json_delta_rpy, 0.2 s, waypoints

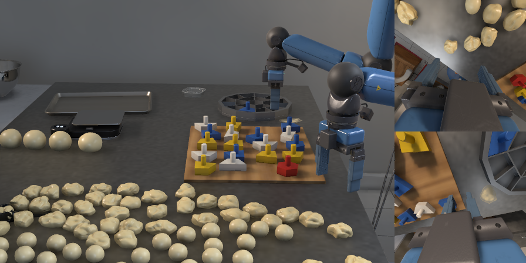R 308 -454 86, 0 0 -100, -62 -79 1, 30. L 591 178 122, 0 0 -100, 0 -100 0, 94. Base. Camera 1429 1077 644, -45 -83 -33, -88 47 0

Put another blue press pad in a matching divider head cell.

{"right": {"position": {"x": -5.5, "y": 44.9, "z": -2.3}, "rotation": {"roll": 0.0, "pitch": -0.5, "yaw": -1.0}}, "left": {"position": {"x": 0.1, "y": 0.0, "z": -0.1}}, "base": {"forward": 0.1, "left": 0.0, "turn_left": 0.0}}
